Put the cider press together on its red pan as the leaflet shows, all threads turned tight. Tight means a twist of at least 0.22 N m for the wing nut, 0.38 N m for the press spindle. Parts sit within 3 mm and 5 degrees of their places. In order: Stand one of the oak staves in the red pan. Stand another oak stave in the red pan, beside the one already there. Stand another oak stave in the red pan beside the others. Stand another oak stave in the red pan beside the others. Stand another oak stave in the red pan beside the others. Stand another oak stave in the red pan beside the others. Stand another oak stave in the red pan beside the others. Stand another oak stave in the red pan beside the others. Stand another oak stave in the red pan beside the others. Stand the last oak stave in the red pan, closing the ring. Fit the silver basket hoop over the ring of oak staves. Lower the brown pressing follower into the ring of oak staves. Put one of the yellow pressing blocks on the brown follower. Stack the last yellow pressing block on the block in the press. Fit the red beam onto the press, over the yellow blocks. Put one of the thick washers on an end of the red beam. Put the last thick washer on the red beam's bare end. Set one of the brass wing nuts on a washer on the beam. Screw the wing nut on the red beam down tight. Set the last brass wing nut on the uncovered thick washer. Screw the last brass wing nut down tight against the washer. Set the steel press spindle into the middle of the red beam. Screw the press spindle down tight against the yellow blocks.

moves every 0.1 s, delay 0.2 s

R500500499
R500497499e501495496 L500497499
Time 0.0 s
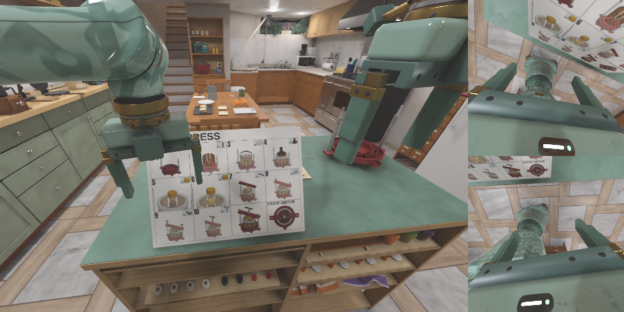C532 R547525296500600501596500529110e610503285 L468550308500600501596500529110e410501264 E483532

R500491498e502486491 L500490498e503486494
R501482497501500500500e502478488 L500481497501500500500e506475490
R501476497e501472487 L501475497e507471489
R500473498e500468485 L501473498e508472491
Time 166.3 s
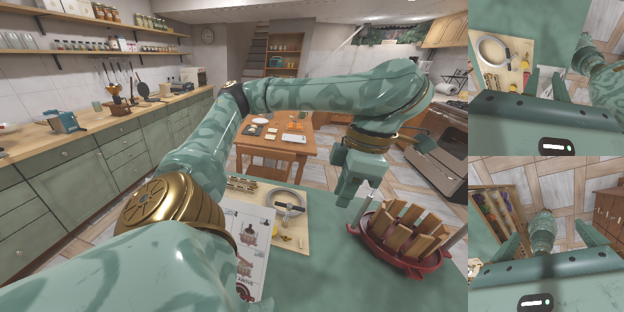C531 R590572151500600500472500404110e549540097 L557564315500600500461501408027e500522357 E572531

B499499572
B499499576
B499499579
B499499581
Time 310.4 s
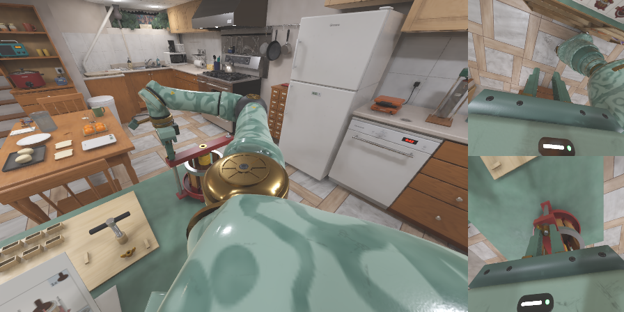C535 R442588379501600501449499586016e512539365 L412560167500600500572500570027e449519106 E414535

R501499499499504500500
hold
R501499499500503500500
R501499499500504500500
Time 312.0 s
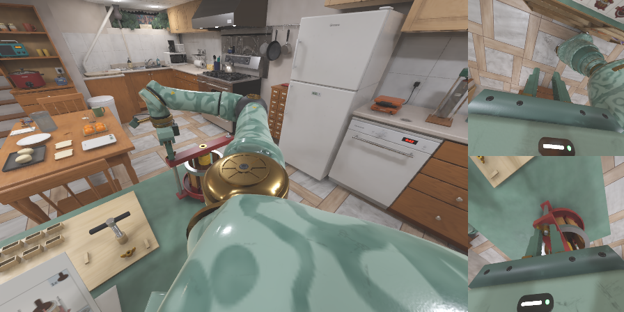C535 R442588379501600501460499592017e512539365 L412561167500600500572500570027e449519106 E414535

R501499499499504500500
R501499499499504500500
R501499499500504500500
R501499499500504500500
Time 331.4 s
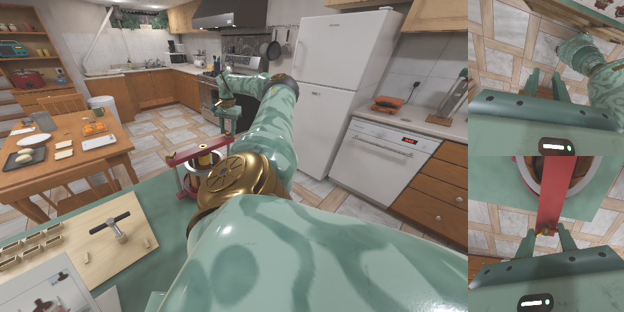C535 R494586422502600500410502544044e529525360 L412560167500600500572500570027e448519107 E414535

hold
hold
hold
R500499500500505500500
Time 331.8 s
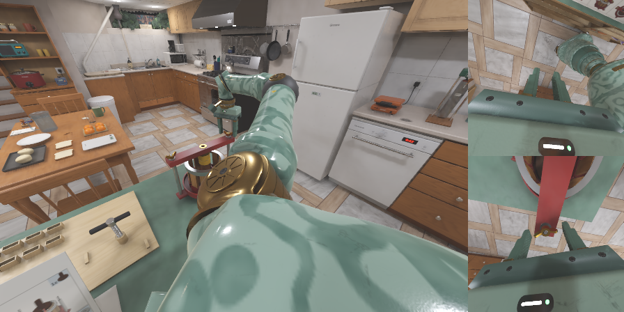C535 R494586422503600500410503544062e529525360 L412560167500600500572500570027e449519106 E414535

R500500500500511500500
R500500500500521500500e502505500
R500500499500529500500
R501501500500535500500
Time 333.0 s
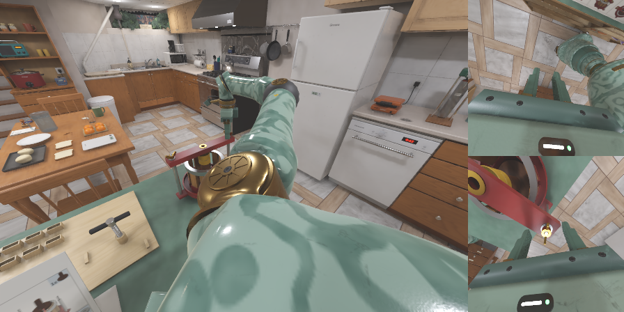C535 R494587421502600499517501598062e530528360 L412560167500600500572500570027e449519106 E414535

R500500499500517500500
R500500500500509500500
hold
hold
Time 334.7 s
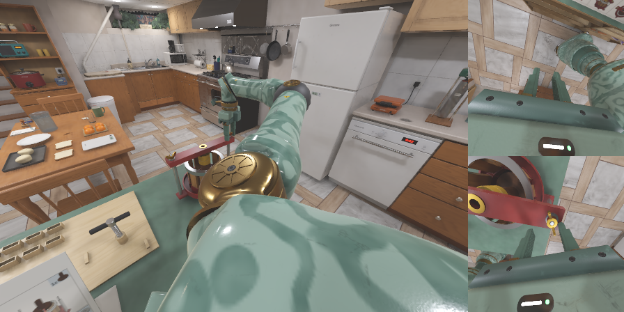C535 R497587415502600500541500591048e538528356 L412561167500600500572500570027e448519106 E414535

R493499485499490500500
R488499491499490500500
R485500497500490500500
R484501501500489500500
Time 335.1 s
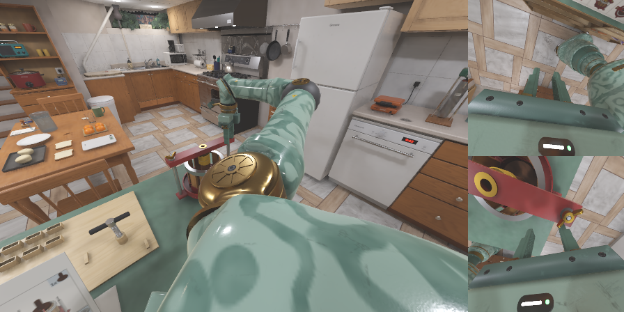C535 R494587409502600499527500596048e540527355 L412561167500600500572500570027e448519107 E414535

R485500504500489500500
R487500508500490501500
R491500512500490501500
R497500516500489500500
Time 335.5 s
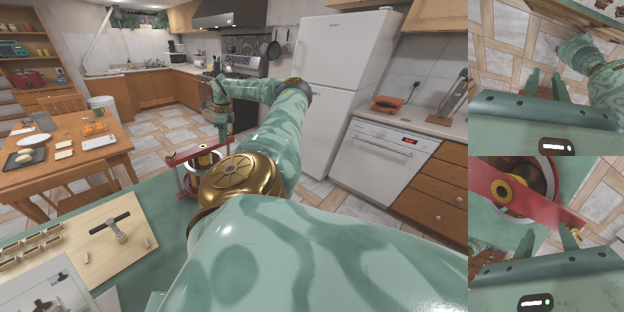C535 R489588411502600499512500599048e535527357 L412561167500600500572500570027e448519106 E414535

R504500517500489500500
R510500515500490501500
R515500512501490501500
R519500508501490500500
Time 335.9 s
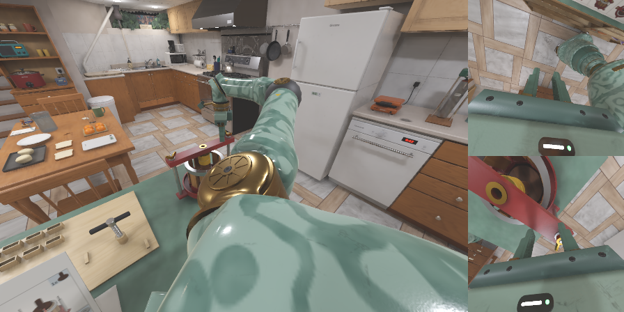C535 R490588417502600499497501600047e531528359 L412561167500600500572500570027e449519106 E414535

R521499504500490500500
R523499502500490500500e511501496
R521499498500490500500e514499493
R517499491501490499500e516496492
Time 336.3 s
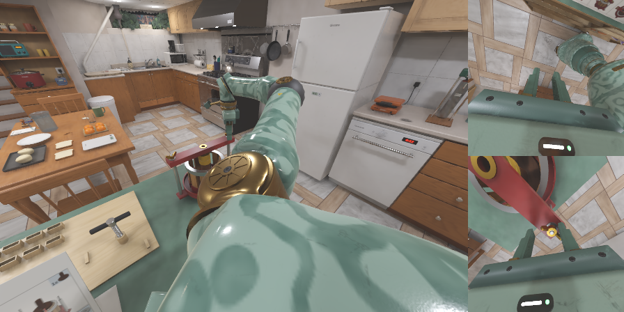C535 R497588419502600499482501598048e534527358 L412561167500600500572500570027e449519106 E414535

R511499486500490499500
R506499483500490500500
R501500483500490500500
R494500486500490500500
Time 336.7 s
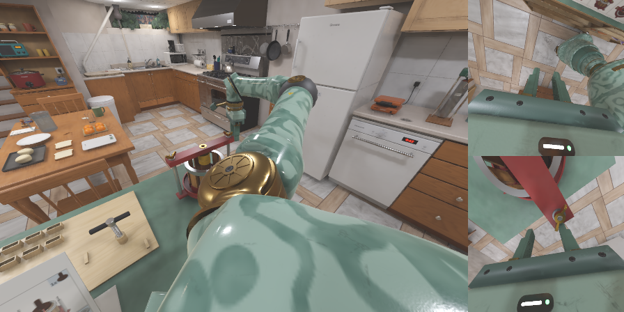C535 R503587413502600500466501594048e541525354 L412560167500600500572500570027e449519106 E414535

R489500490499490500500
R486500492499490500500
R484500494499490500500
R485500500500490500500
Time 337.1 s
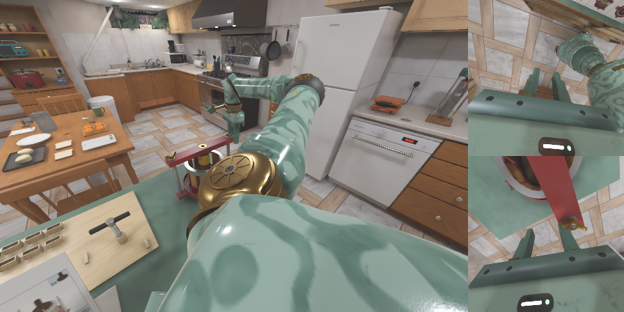C535 R498588410503600500453502588048e541524353 L412560167500600500572501570027e448519106 E414535

R487500507500490500500
R489500513500489501500
R493500516500489501500
R500500517500489500500
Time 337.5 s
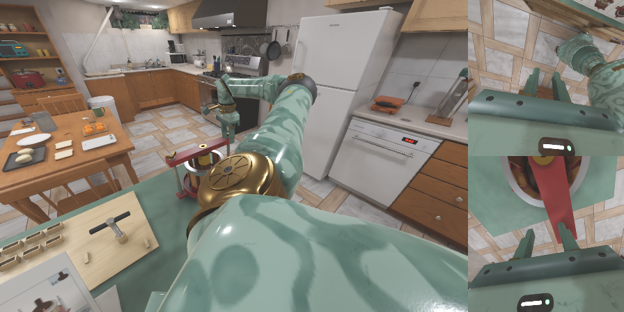C535 R493588412503600500442502581047e536525356 L412560167500600500572500570027e448519106 E414535

R506500518500490500500
R512500518501490500500
R513500514501492501500
hold
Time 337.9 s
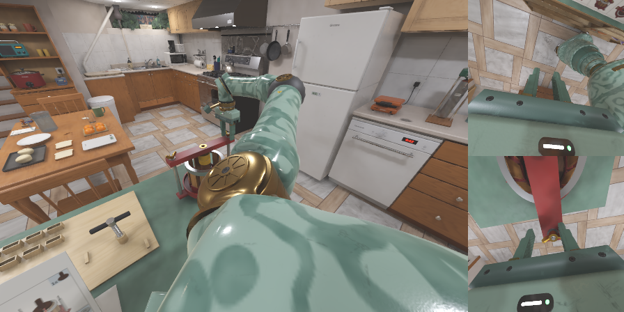C535 R496588420503600499429502570048e532526359 L412560167500600500572500570027e449519106 E414535

R503500502500499500500
hold
hold
R507499504500496500500
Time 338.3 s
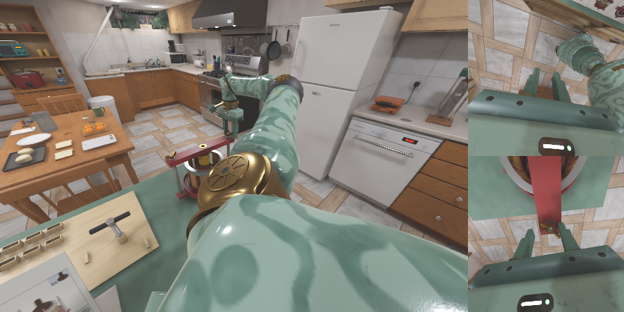C535 R497588421502600499427502568048e531526359 L412560167500600500572500570027e449519106 E414535

R515499508500492500500
R518500504500490500500
R517500497501490500500
R515499491501490500500e518498492
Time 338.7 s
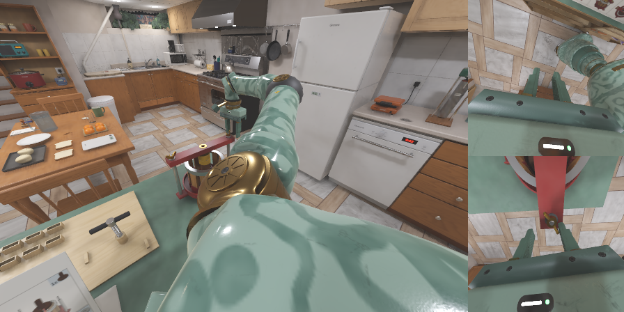C535 R503588422503600499420502560048e532525358 L412560167500600500572500570027e449519106 E414535

R512499488500490500500
R505499485499490500500
R498500485500490500500
R493500485500490500500
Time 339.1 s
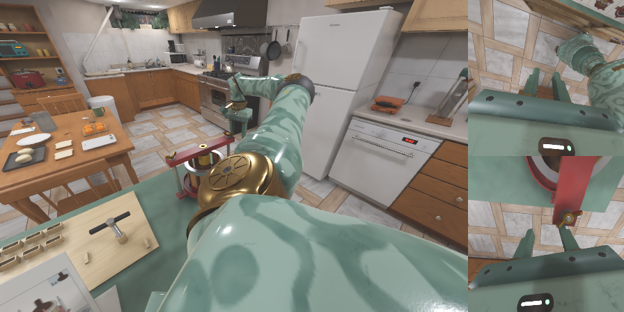C535 R506588418503600500412502547048e538524355 L412560167500600500572501570027e448519106 E414535

R492500485499489500500
R489500490499489500500
R486500497500490500500
R483500504500490501500
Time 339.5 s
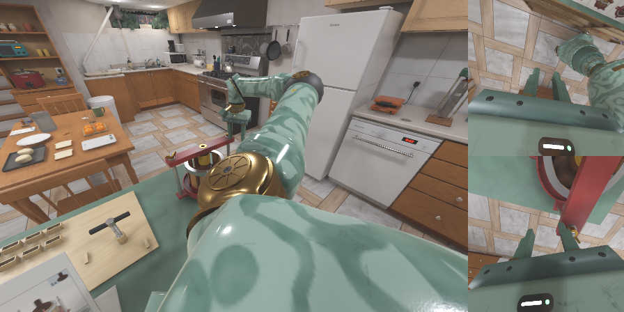C535 R503588413503600500406503535048e541523354 L412560167500600500572500570027e448519107 E414535

R483500508500490501500
R488500513500489500500
R494500517500489500500
R498500521500490501500
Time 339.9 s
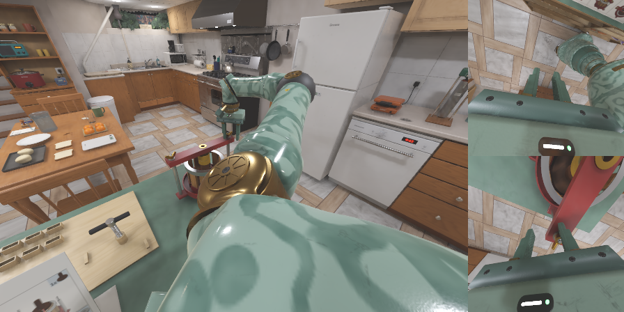C535 R497588416503600500402503521047e535524357 L412560167500600500572500570027e448519106 E414535

R502500522501490501500
R506500522501490500500
R509500519501490500500
R513500512501490500500
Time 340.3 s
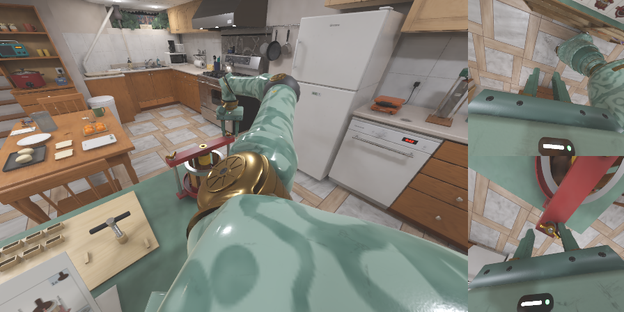C535 R498588425502600500400502506048e528526360 L412560167500600500572500570027e449519106 E414535

R517499506501490500500
R518499500500490500500
R516499495500490500500e514499495
R511500490500490500500
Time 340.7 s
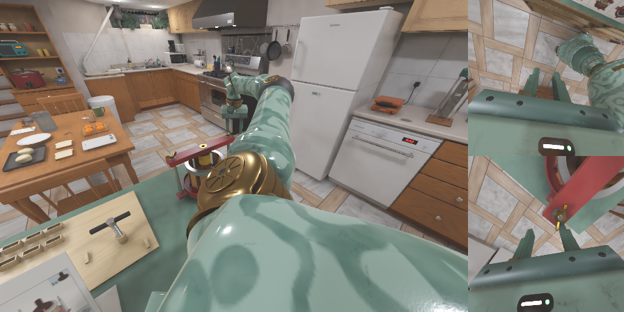C535 R503588428502600500400502491048e528526360 L412560167500600500572500570027e449519106 E414535

R506500486500490500500
R503499483500490500500
R501499483500490500500
R495499486500490500500
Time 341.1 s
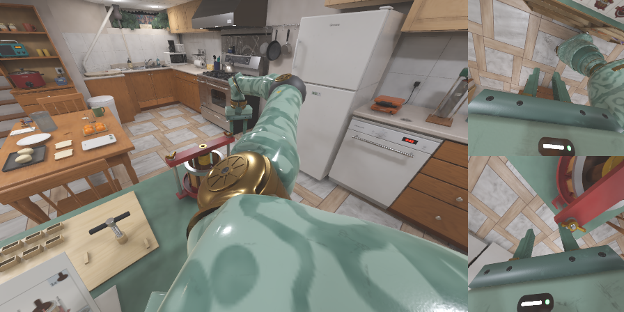C535 R506588423502600501403502477048e535524357 L412560167500600500572500570027e449519106 E414535

R489500490500490500500
R484500494500489500500
R482500498499489500500
R482500505499490500500
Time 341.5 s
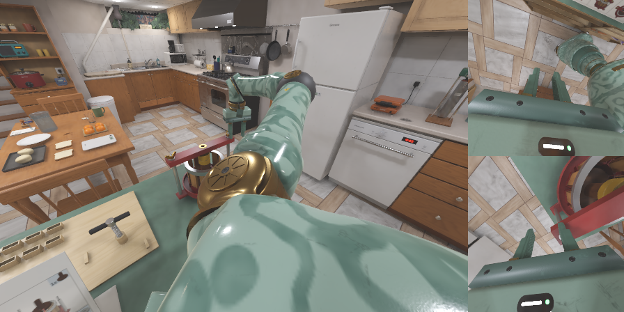C535 R503588419502600502407503462047e537523356 L412560167500600500572501570027e448519106 E414535

R484501512500490500500
R486501517500489501500
R488502520500490501500
R495501520501494500500
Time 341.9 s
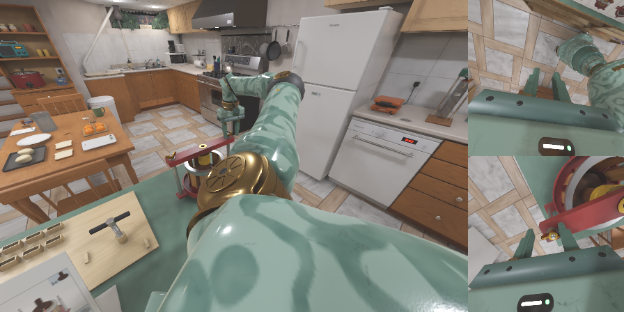C535 R496588423502600500414502449048e529525360 L412560167500600500572500570027e448519107 E414535

R500500516
R500499504
R496499491
R497499483
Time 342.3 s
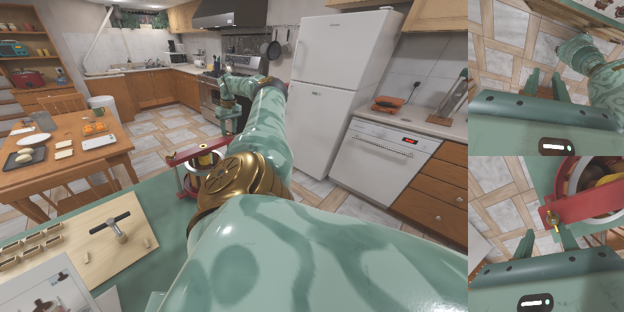C535 R495588428502600501417502444048e523527362 L412560167500600500572500570027e449519106 E414535

R500499481
R501500487e513498496
R501500494
R500500499
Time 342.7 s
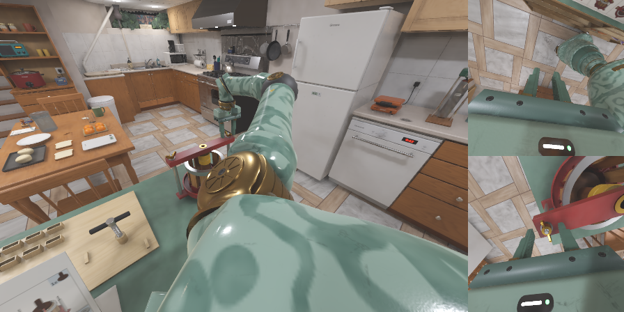C535 R494588422502600502417503444048e529525359 L412560167500600500572500570027e448519107 E414535

hold
hold
hold
R500499500500500500460
R500499500500500500460
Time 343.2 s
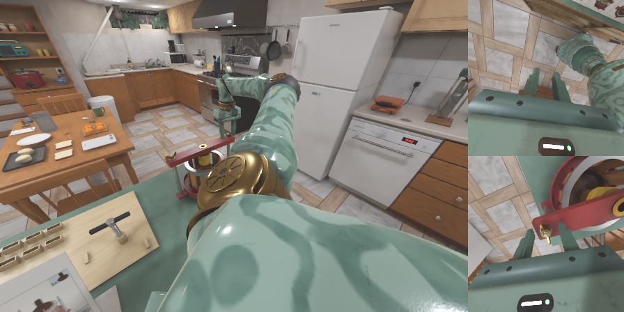C535 R494589422502600501417503444048e530525359 L412561167500600500572500570027e449519106 E414535

R500500500500500500460
R500500500500500500478
hold
hold
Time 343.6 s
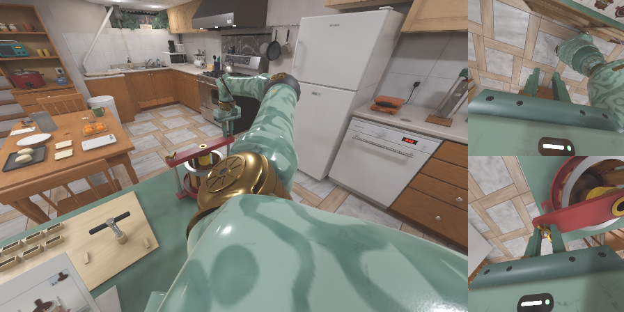C535 R494588422502600502417503444016e530525359 L412561167500600500572500570027e448519107 E414535

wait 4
R500502500499511500500
R500502500499522500500
R500502500500527500500
R500502500500527500500
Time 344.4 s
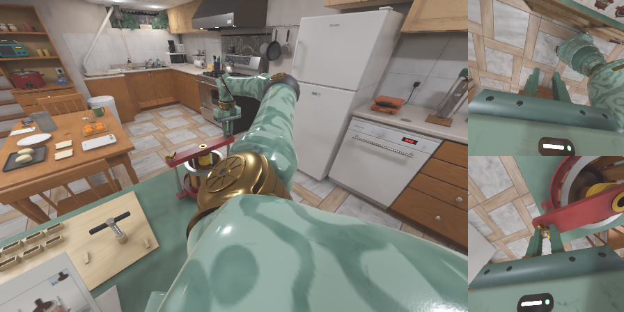C535 R494588422502600501410503457016e529525359 L412561167500600500572500570027e448519107 E414535

R500502500500527500500
R500501500500527500500e501505501
R500501499500527500500
R499501499500527500500
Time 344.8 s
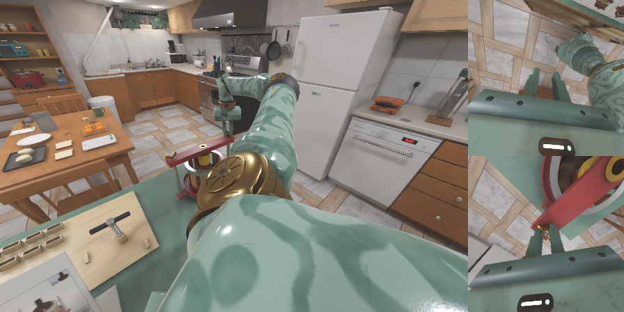C535 R494588422502600501400502494016e529526359 L412561167500600500572500570027e448519107 E414535

R499501499500528500500
R499501499500528500500
R499501500499527500500
R499501500499527500500
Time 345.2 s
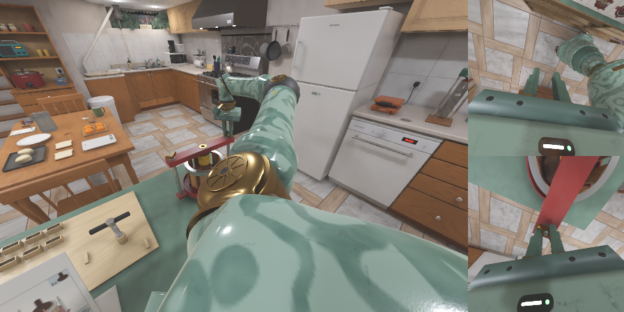C535 R494588422502600501406502533016e530526359 L412561167500600500572500570027e448519106 E414535

R499501500500527500500
R499501500500527500500e502505500
R499501500500527500500
R499501500500528500500
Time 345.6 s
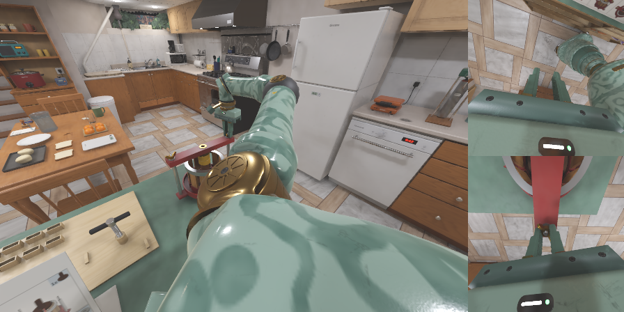C535 R494588422502600500425501566016e530527360 L412561167500600500572500570027e448519106 E414535

R499501500500528500500
R499501500500527500500
R499501500500527500500
R498501500500527500500
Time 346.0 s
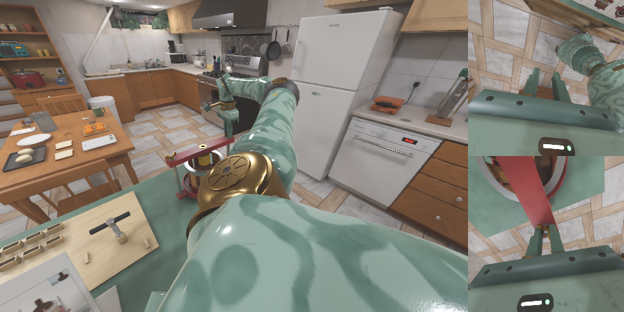C535 R494588422502600500456501590016e530528360 L412561167500600500572500570027e448520107 E414535

R498501500500527500500
R498501500500527500500e500505501
R498501500500527500500
R500500500500500500500
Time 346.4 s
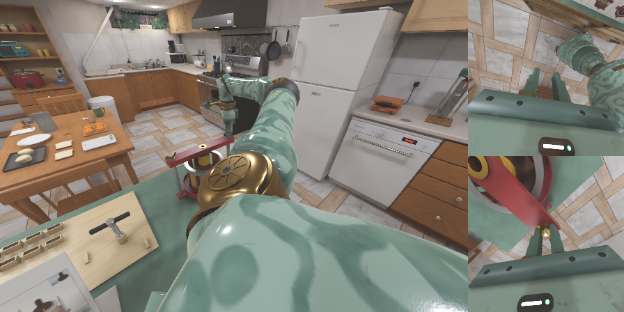C535 R494588422502600500493500600016e530528360 L412561167500600500572500570027e448520107 E414535

hold
hold
hold
hold
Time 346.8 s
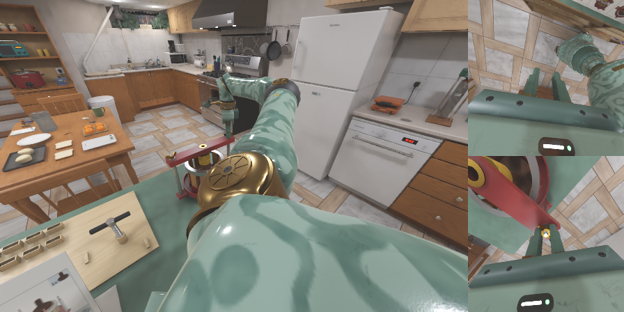C535 R494588422502600501493500600016e530528359 L412560167500600500572500570027e448519106 E414535

hold
R500500500500503500500
R500500500500505500500
R500500500500507500500
R500500500500508500500
R500500500500508500500
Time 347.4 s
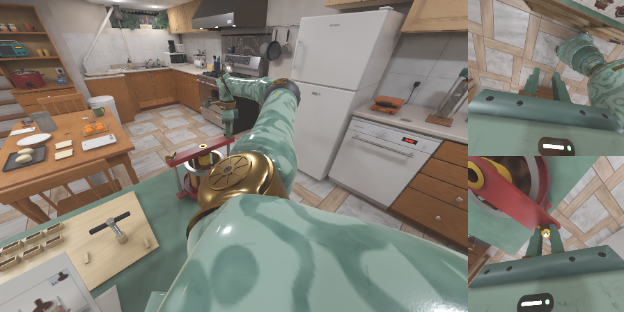C535 R494588422502600501497499600016e530528359 L412560167500600500572500570027e448519106 E414535

R500500500500508500500
R500500500500507500500
R500500500500507500500
R500500500500506500500
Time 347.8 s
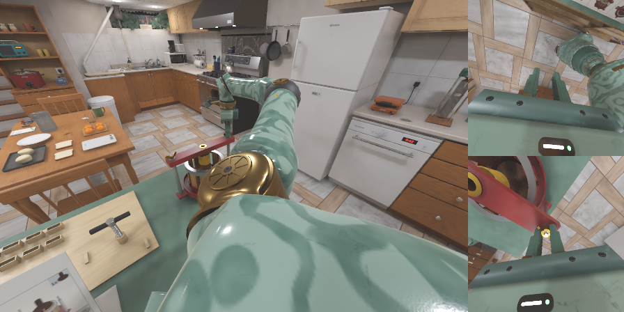C535 R494588421502600501508499600016e531528359 L412561167500600500572500570027e448519106 E414535

R500500500500504500500
R500500500500503500500
R500500500500503500500
R500500500500503500500
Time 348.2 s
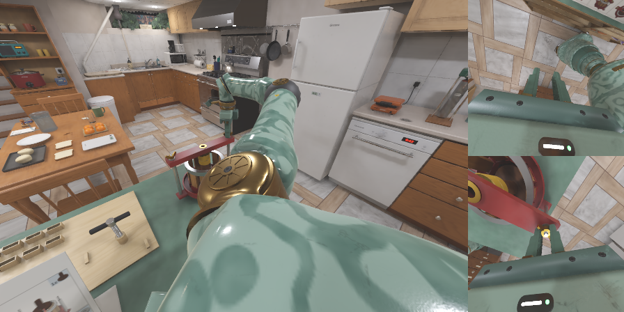C535 R494588422502600501514499599016e531528359 L412560167500600500572500570027e448519106 E414535

R500500500500504500500
R500500500500505500500
R500500500500507500500
R500500500500508500500
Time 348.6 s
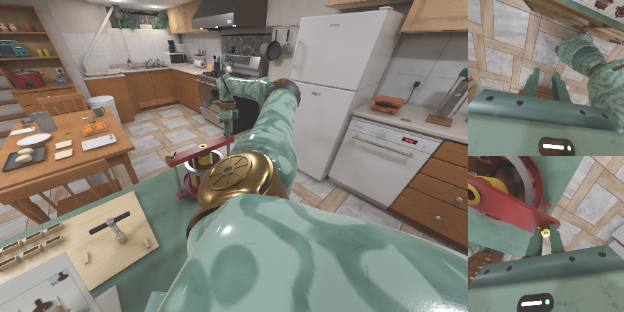C535 R494588422502600501519499598016e531528359 L412560167500600500572500570027e448519106 E414535

R500500500500508500500
R500500500500506500500
R500500500500504500500
R500500500500503500500
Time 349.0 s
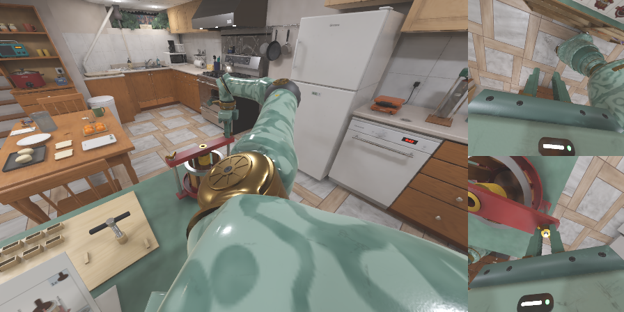C535 R494588422502600501527499596016e531528359 L412560167500600500572500570027e448519106 E414535

R500500500500503500500
R500500500500504500500
R500500500500504500500
R501500500500505500500
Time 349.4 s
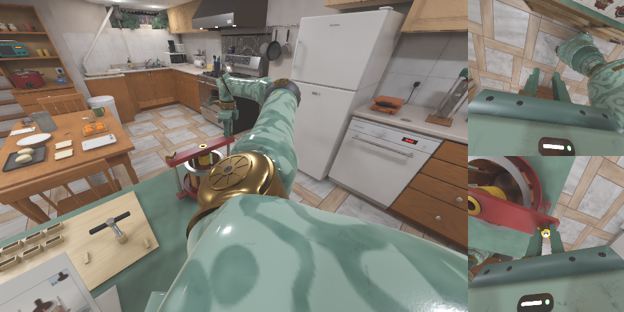C535 R494588422502600501530499595016e531528359 L412560167500600500572500570027e448519106 E414535

R501500500500507500500
R501500500500508500500
R501500500500508500500
R500500500500506500500
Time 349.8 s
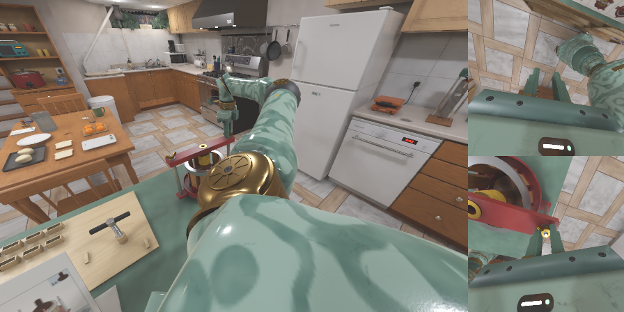C535 R494588422502600501536498593016e531528359 L412561167500600500572500570027e449519106 E414535

R500500500500504500500
R500500500500504500500
R500500500500504500500
R500500500500504500500
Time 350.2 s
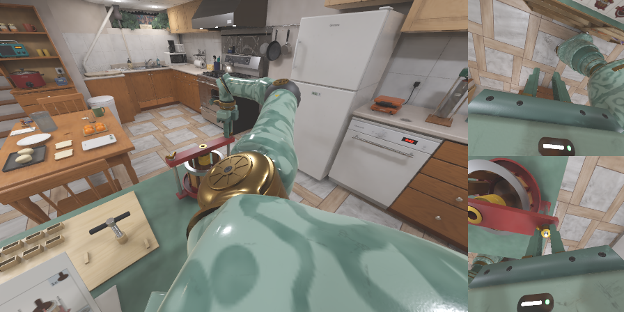C535 R494588422502600501542498591017e531528359 L412560167500600500572500570027e448519106 E414535

R500500500500504500500
R500500500500504500500
R500500500500500500500
hold
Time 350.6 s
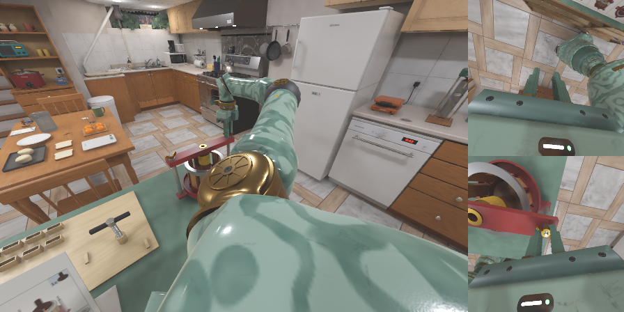C535 R494588422502600501544498590017e531528359 L412560167500600500572500570027e448519106 E414535

hold
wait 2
R500500500500503500500
R500500500500506500500
hold
